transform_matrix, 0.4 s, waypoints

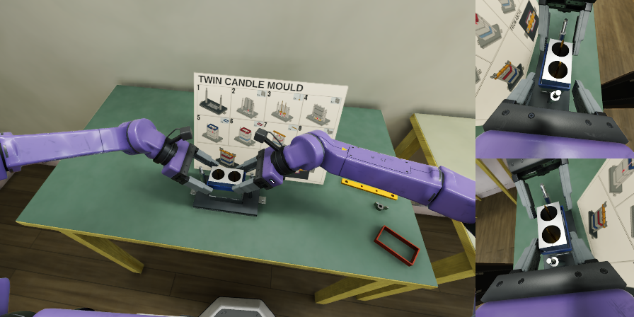R 453 16 956, 1 75 -67, 99 -9 -9, 58. L 459 101 951, -7 -75 -65, -100 8 0, 74. Base. Camera 124 4 1493, 59 4 -80, 6 -100 0
right matrix: 0.131 0.991 0.005 0.453 0.659 -0.091 0.747 0.016 0.741 -0.094 -0.665 0.956; gripper: 0.058
left matrix: -0.053 -0.996 -0.066 0.459 -0.652 0.085 -0.753 0.101 0.756 0.003 -0.654 0.951; gripper: 0.074
base: 0.000 0.000 0.000

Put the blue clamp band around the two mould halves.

right matrix: 0.076 0.996 0.044 0.451 0.663 -0.084 0.744 0.016 0.745 -0.027 -0.667 0.950; gripper: 0.048
left matrix: -0.054 -0.996 -0.065 0.458 -0.652 0.084 -0.754 0.093 0.756 0.002 -0.654 0.949
